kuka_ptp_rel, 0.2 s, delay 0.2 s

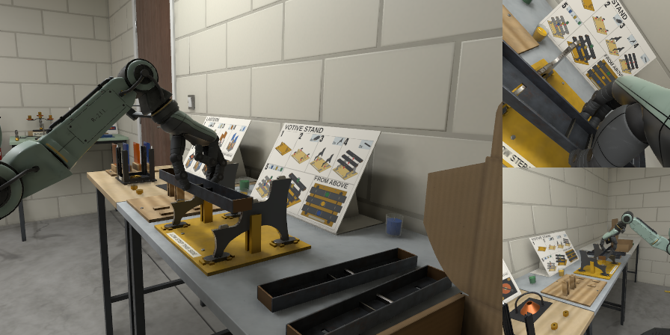R joints -24 -2 131 -16 -94 1, 495 130 146, 5 -20 -98, 97 23 0, 45, tips 20 25 149, 31 88 150, 9 89 150, -13 51 67. Torso joints 750. Base. Camera 292 -689 329, 37 91 -18, 93 -38 1

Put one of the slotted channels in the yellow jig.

PTP_REL {A1 -0.19, A2 -0.56, A3 -1.03, A4 -0.25, A5 1.72, A6 0.67}
GRIP(29.9)
